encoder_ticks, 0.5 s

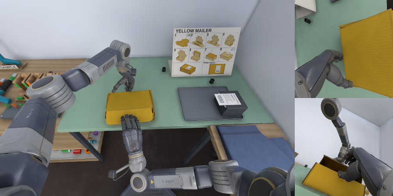R joints 24 20 -116 78 -99 -84 119, 403 86 861, 94 26 -24, 24 0 97, 33, tips 15 23 125, 21 71 125, 4 71 126, -12 72 122, -27 73 109. L joints 6 78 -80 38 72 -86 -26, 598 116 854, -29 53 -80, -46 65 60, 84, tips 15 3 124, 21 -96 126, 4 -96 125, -12 -96 122, -27 -96 107. Torso joints 545. Base. Camera 110 -4 1400, 62 -3 -78, -4 -100 0
2320,2270,732,2931,921,1095,3400,33,15,23,125,21,71,125,4,71,126,-12,72,122,-27,73,109,2118,2940,1137,2482,2868,1075,1757,84,15,3,124,21,-96,126,4,-96,125,-12,-96,122,-27,-96,107,545,0,0,2048

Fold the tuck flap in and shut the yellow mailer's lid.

2341,2287,699,2952,933,1097,3398,19,15,31,125,21,64,125,4,63,126,-12,63,122,-27,67,109,2127,2939,1138,2492,2866,1072,1773,84,14,3,124,21,-96,125,4,-97,125,-12,-97,122,-27,-97,106,545,0,0,2048
